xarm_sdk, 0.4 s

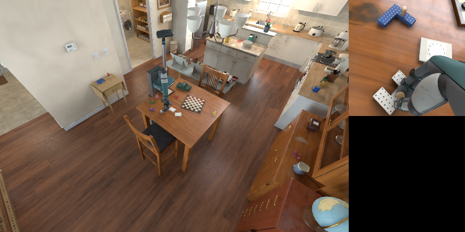R 361 -281 30, -35 -46 -81, 23 80 -56, 8, tips 15 32 125, 24 56 125, 6 53 124. Base. Camera 1408 -1220 1535, -44 49 -76, 73 68 1
arm.set_servo_cartesian([360.6, -280.7, 30.3, -145.6, -10.0, 156.9])
arm.set_gripper_position(72)
arm.move_thumb(14.9, 31.6, 125.3)
arm.move_index(24.0, 56.4, 125.4)
arm.move_middle(6.5, 53.1, 123.8)
base.move(0.0, 0.0, 0.0)

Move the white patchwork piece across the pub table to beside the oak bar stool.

arm.set_servo_cartesian([362.0, -279.2, 33.0, -145.6, -9.9, 156.9])
arm.set_gripper_position(255)
arm.move_thumb(15.6, 25.1, 124.4)
arm.move_index(24.0, 67.7, 125.4)
arm.move_middle(6.4, 71.2, 124.9)
